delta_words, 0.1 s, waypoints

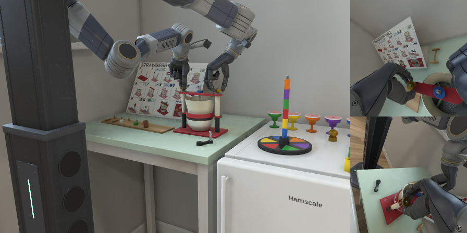R 160 179 1240, 0 100 1, -100 0 -8, 22, tips 14 27 125, 24 63 126, 6 64 126, -10 40 66, -21 39 59. L 30 179 1325, 0 100 0, 8 0 -100, 23, tips 15 -26 124, 24 -64 126, 7 -64 125, -10 -40 65, -21 -39 59. Base. Camera 1218, -1 23 97, 100 3 0

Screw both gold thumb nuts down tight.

R right 0 cw 6 close 15t500504499i500497500m500499500r500500500l500500500 L down 1 near 1 cw 6 close 17t501491498i499503498m499503498r500499499l500499499 B501500500
